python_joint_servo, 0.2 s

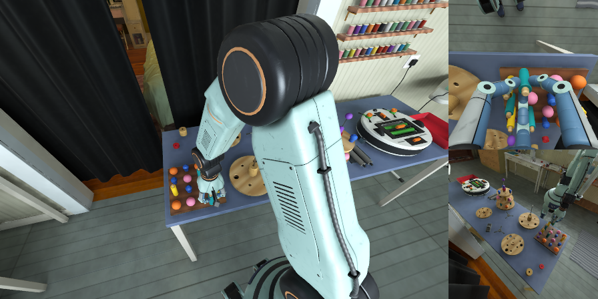R joints -6 21 128 -1 23 -38, 358 40 97, 1 1 -100, 71 71 1, 16, tips 0 -14 146, 16 9 146, -14 8 146. Torso joints 277. Base. Camera 40 170 745, 58 -34 -74, -51 -86 0
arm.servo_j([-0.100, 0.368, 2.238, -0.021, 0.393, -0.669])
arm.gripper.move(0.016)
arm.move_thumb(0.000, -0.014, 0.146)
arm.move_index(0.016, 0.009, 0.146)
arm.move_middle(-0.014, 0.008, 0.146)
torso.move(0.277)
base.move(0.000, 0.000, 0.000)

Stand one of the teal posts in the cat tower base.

arm.servo_j([-0.019, 0.311, 2.357, 0.008, 0.335, -0.776])
arm.gripper.move(0.001)
arm.move_thumb(0.000, -0.003, 0.140)
arm.move_index(0.000, 0.000, 0.137)
arm.move_middle(0.002, -0.001, 0.137)
